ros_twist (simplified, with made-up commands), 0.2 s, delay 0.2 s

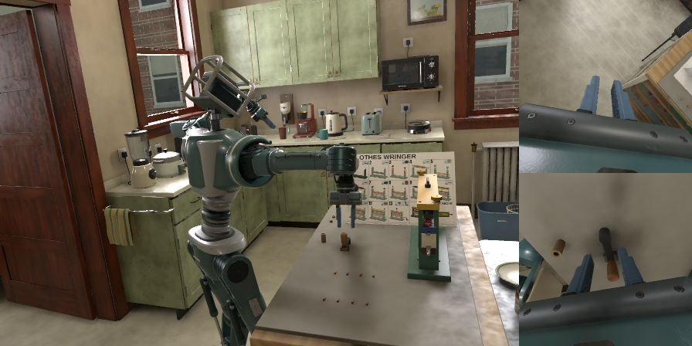R 346 -336 87, -20 -16 -97, 61 -80 0, 39. L 531 392 386, 63 -16 -76, -25 -97 0, 20. Base. Camera -637 -1426 655, 49 84 -23, 85 -52 -10

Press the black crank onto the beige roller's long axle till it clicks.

right_twist: {linear: {x: 0.003, y: -0.006, z: -0.088}, angular: {x: 0.00, y: 0.00, z: 0.00}}
right_gripper: {position: 0.039}
left_twist: {linear: {x: 0.000, y: 0.000, z: 0.000}, angular: {x: 0.00, y: 0.00, z: 0.00}}
left_gripper: {position: 0.020}
cmd_vel: {linear: {x: 0.000, y: 0.000}, angular: {z: 0.00}}
